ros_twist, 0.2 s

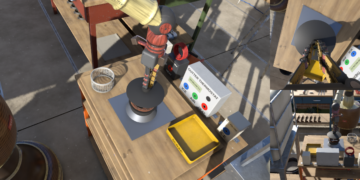R 761 -11 977, 0 0 -100, 73 68 0, 15. Camera 527 -495 1580, 22 59 -78, 97 -24 10

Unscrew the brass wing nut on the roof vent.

twist: {linear: {x: 0.000, y: -0.002, z: 0.000}, angular: {x: 0.03, y: -0.01, z: 2.10}}
gripper: {position: 0.000}
